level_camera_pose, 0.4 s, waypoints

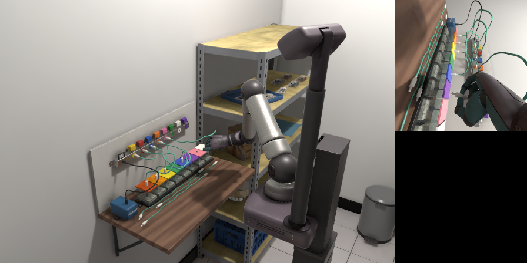R 50 854 1667, -56 57 60, -81 -22 -55, 1, tips 18 35 106, 19 56 107, 7 45 62, -10 44 55, -22 42 51. Base. Camera 1854, 0 41 91, 100 0 0
R513713667444557560419478445001t500500500i500500500m500500500r500500500l500500500 B500500500

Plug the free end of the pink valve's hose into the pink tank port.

R499716688439539568423491436000t501513494i502488493m500500501l501499501
